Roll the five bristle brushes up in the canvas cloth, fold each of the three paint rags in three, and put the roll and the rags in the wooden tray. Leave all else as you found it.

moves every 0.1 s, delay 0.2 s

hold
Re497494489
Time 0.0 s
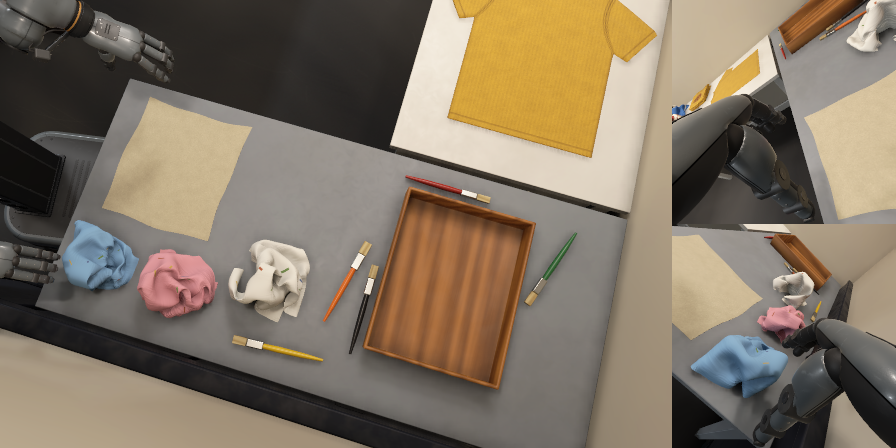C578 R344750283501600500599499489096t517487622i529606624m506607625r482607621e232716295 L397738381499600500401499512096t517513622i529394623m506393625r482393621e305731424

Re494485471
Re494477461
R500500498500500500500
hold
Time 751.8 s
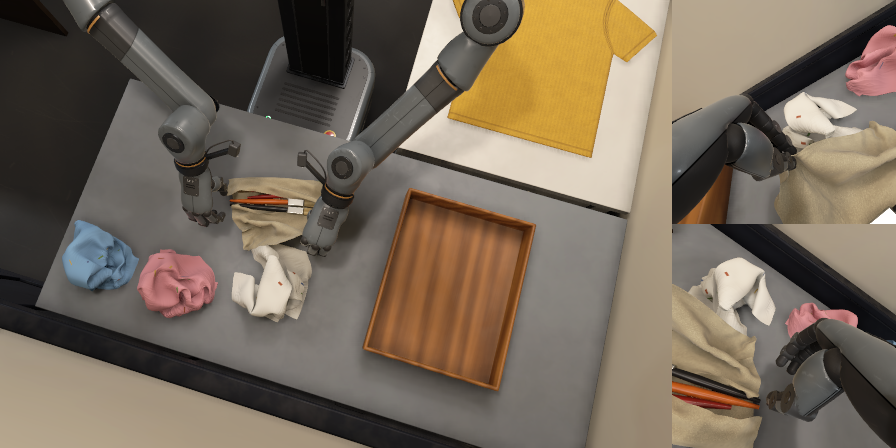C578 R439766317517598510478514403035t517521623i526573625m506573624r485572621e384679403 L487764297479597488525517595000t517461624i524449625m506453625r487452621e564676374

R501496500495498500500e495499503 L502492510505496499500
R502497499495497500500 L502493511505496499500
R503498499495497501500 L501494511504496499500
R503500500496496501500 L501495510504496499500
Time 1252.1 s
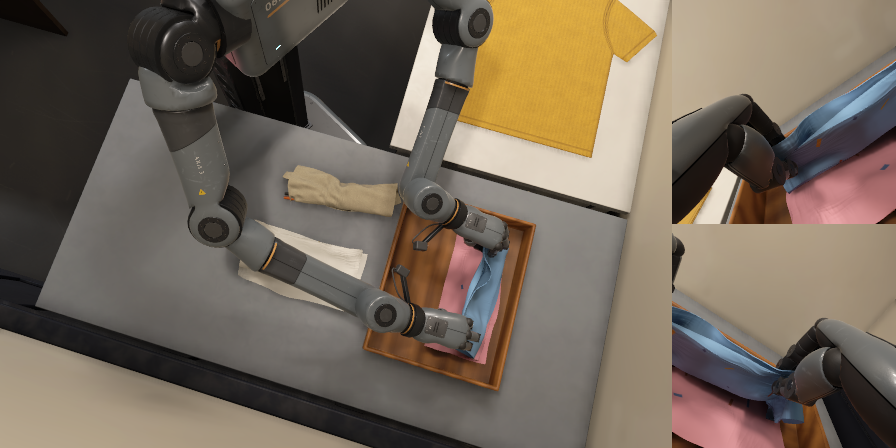C578 R570765251552585490581448474000t516538624i524553626m506554625r487548621e450714298 L587773292542588479416546528001t516470623i524453624m506451625r487452621e562713394

R494502502 L496503502
R496502502500500501500 L498502502
L499501501
hold
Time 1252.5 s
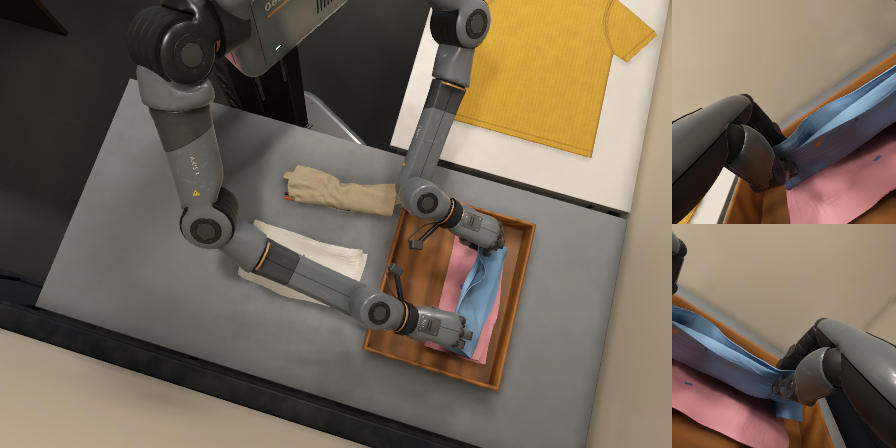C578 R567766252550586491582450473000t516538624i524553626m506554625r487548621e446714297 L584774293541589479415546528001t516470623i524453624m506451625r487452621e561714394

hold
R499500499 L500500500
hold
hold
hold
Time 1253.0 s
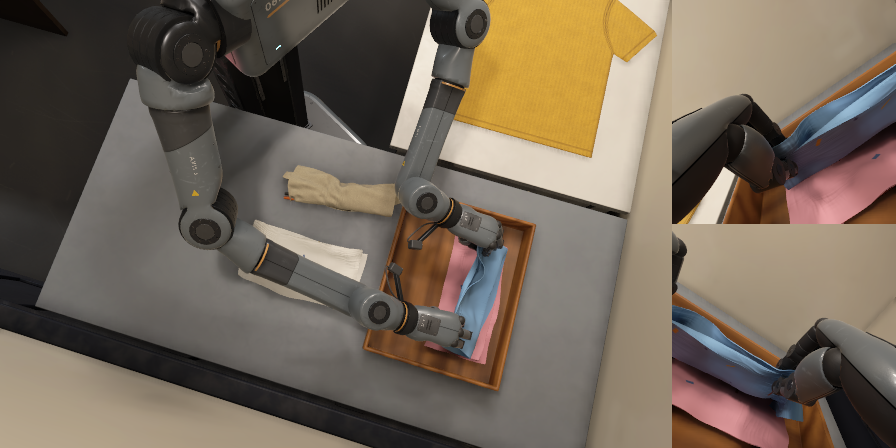C578 R567766252549586491582450473000t516538624i524553626m506554625r487548621e446713297 L584774293541589479415546528001t516470623i524453624m506451625r487452621e560714394

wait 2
R498502501 L499501501
R496504502 L497503501500500501500
R493507502501500501500 L495504502
R492508503501500502500 L495504502
R492509503 L495505502
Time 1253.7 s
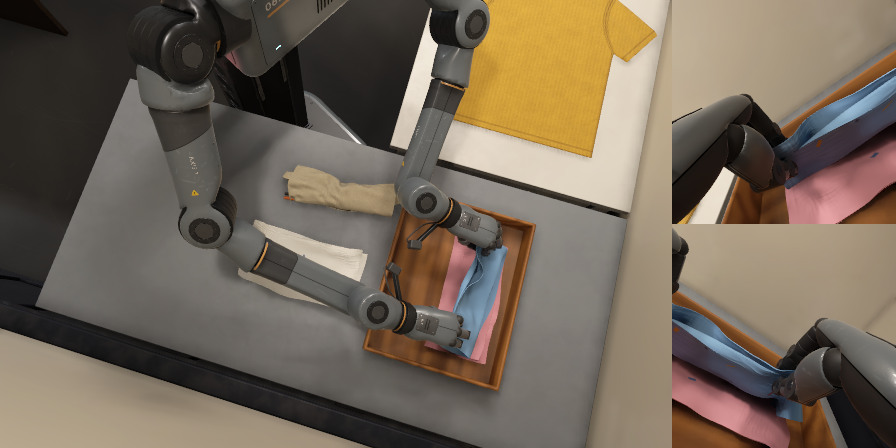C578 R566767252549586491582450473000t516538624i524553626m506554625r487548621e445714298 L584775293541589479415545528001t516470623i524453624m506451625r487452621e560715394

R492509503501500501500 L495505502501500501500
R493509503501500502500 L495505502
R493509503 L495504502500500501500
R493509503500500502500 L495504502500500501500
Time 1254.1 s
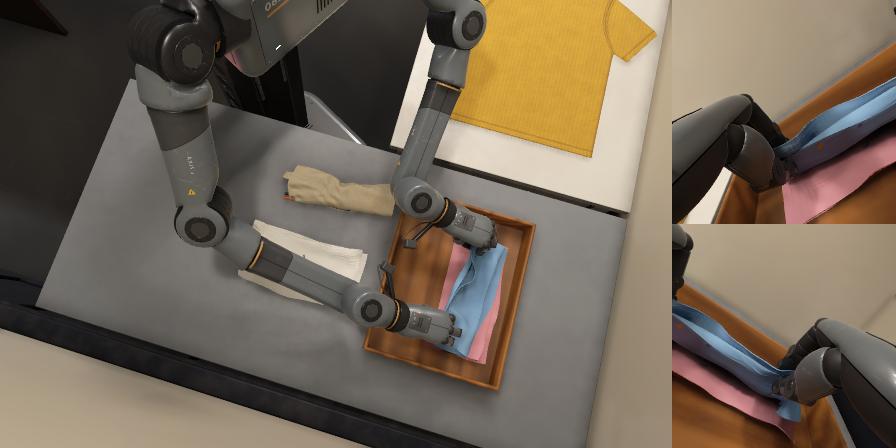C578 R562771254547588492583452472000t516538624i524553626m506554625r487548621e443715298 L581777294540589480415544528001t516470623i524453624m506451625r487452621e559716395

R493509503501500502500 L496504502501500502500
R493508502501500502500 L496504502
R493509502501500502500 L496503501500500501500
R494507501500499502500 L497502501500500501500
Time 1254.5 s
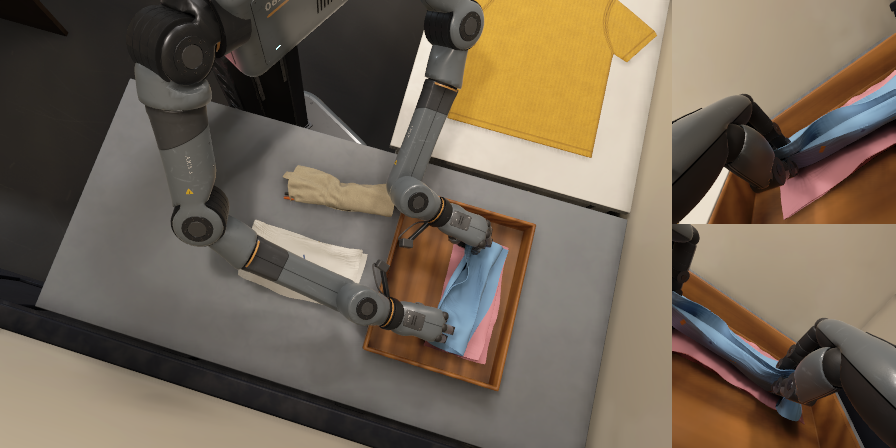C578 R559775255545589492585455472000t516538624i524553626m506554625r487548621e442715299 L579779295538590480414542528001t516470623i524453624m506451625r487452621e558716395

R495506501 L498502501
R498503501500500501500
hold
hold
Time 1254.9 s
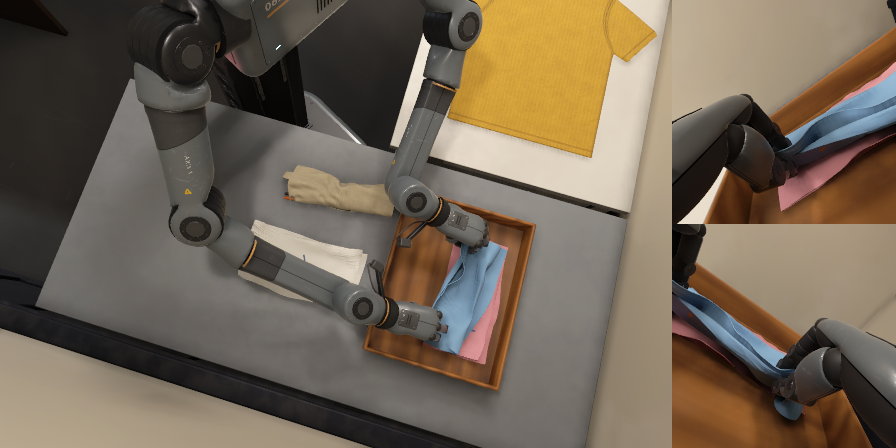C578 R556779256543590493586457472000t516538624i524553626m506554625r487548621e441715299 L578780295537591481413541528002t516470623i524453624m506451625r487452621e557717395

hold
hold
R502496499500500499500 L501497500
R506493497 L504494499500500499500
R511489496500500498500 L508491498499500498500e506494499
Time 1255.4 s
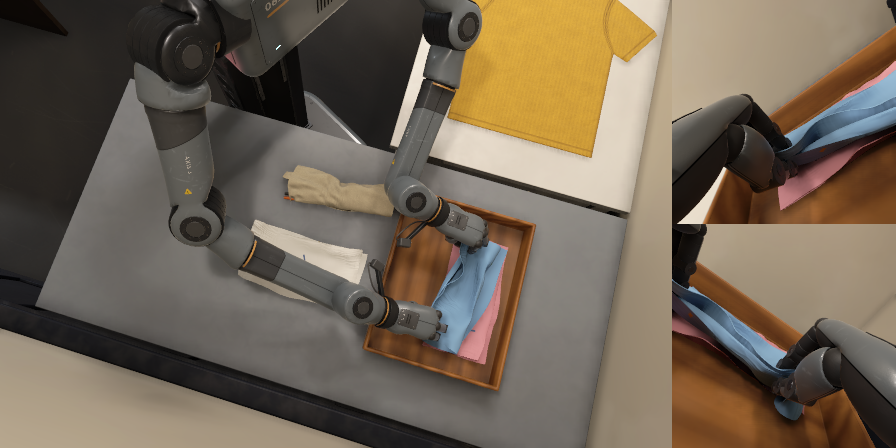C578 R556779256542590493586458472000t516538624i524553626m506554625r487548621e441715299 L578780295537591481413541528002t516470623i524453624m506451625r487452621e557717395

R515485495499500497500 L510488497499500497500
R518483494499500497500 L512484496499500497500
R519481494499500497500 L513482497499500497500
R519479494499500497500 L514479496499500497500
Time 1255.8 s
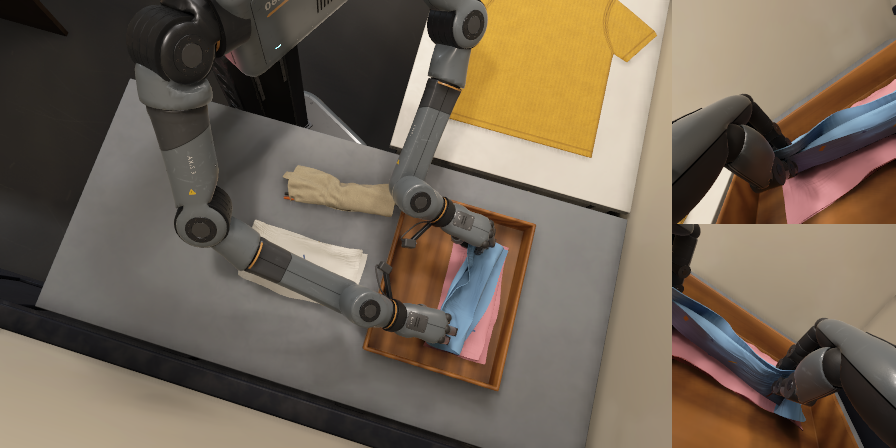C578 R562774254545589493585454472000t516538624i524553626m506554625r487548621e443714298 L581776294540590480415544528001t516470623i524453624m506451625r487452621e559715395

R519478493499500497500 L514477496499500497500
R519478493499500497500 L514476496499500496500
R520478493499500497500 L514475496499500496500
R519477493499500497500 L515475497499500497500e512489500
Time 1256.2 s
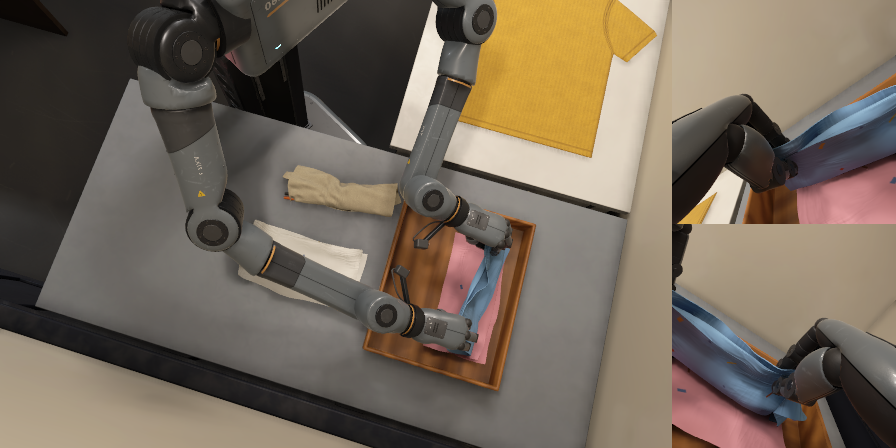C578 R569766251549587492583451473000t516538624i524553626m506554625r487548621e449711296 L587768292543588479416548527001t516470623i524453624m506451625r487452621e563713395

R518476494499500497500 L514475497498500497500
R516475495498500497500 L513474498498500496500
R513474496498500497500 L511473498499500496500
R513474496499500496500 L511474498499500496500
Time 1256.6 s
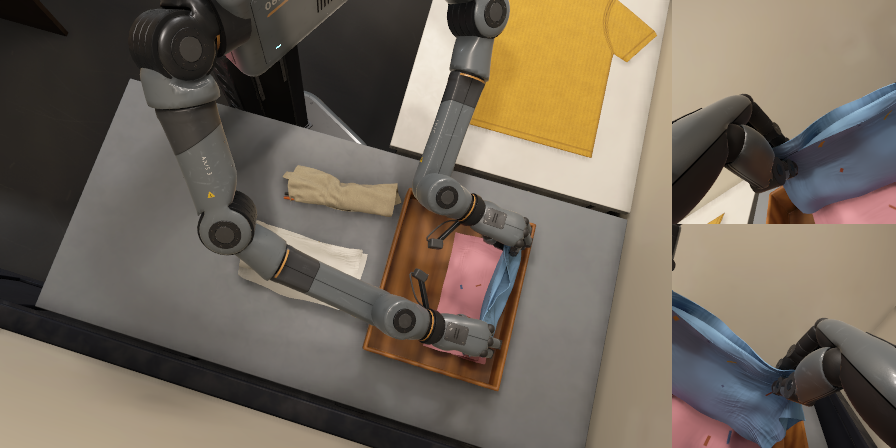C578 R579754248553584490580446474000t516538624i524553626m506554625r487548621e456708294 L594755291548584476420553526001t516470623i524453624m506451625r487452621e568708395

R514477496499500496500 L511477498499500496500
R517483496498500496500 L515483497499500496500
R520489495498500496500 L520490496499500496500
R523495494499500497500 L523495495498500496500e505492496
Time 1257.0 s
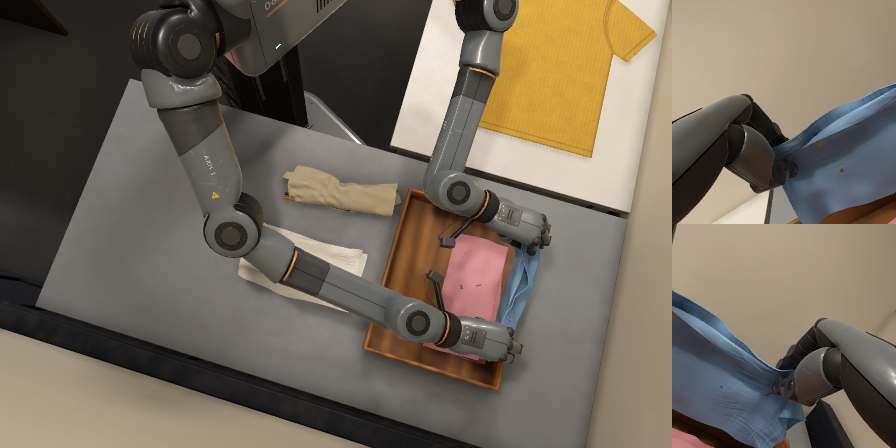C578 R585744246558581489577441475000t516538624i524553626m506554625r487548621e459705292 L599744289553581475423558525001t516470623i524452624m506451625r487452621e571705396

R524499494499501497500 L524498494498500497500
R524500494499501496500 L525499494499500497500
R522500494499500497500 L523499495499500497500
R517500496499500498500 L517499496499500498500
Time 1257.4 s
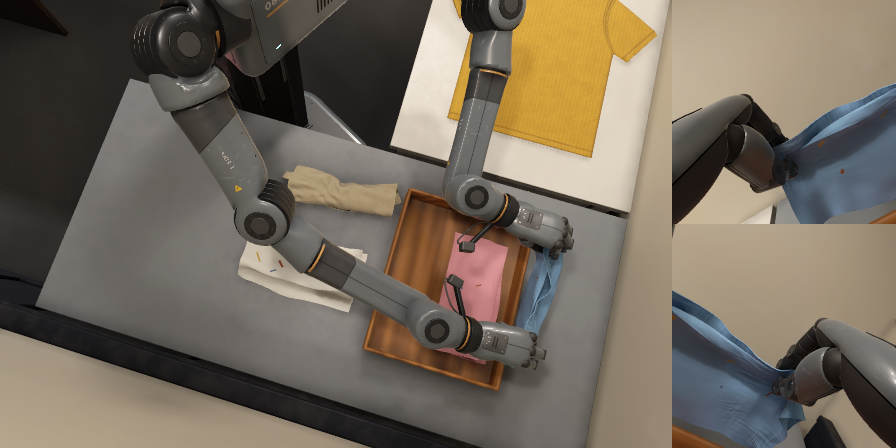C578 R596742244562578487574437476000t516538624i524552626m506554625r487548621e472705298 L610742287557578474426563524001t516470623i524452624m506451625r487452621e573702394

R510500498 L511500498499500498500
R504500499 L505500499
hold
hold
